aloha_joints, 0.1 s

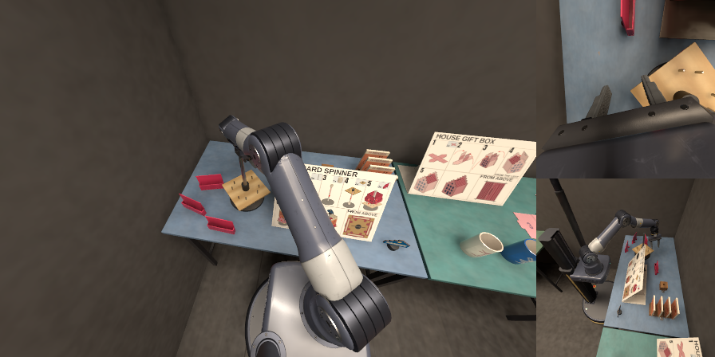R joints -39 65 45 -22 74 -65, 583 327 138, 18 -31 -93, -93 -36 -6, 56. Torso joints 555. Base. Head 10 53. Camera 15 167 772, 59 10 -80, 17 -99 0
[-0.686, 1.132, 0.791, -0.375, 1.297, -1.128, 0.51, 0.555, 0.000, 0.000, 0.000, 0.167, 0.922]

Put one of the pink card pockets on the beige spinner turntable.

[-0.598, 1.102, 0.846, -0.351, 1.269, -1.105, 0.51, 0.554, 0.000, 0.000, 0.000, 0.166, 0.922]
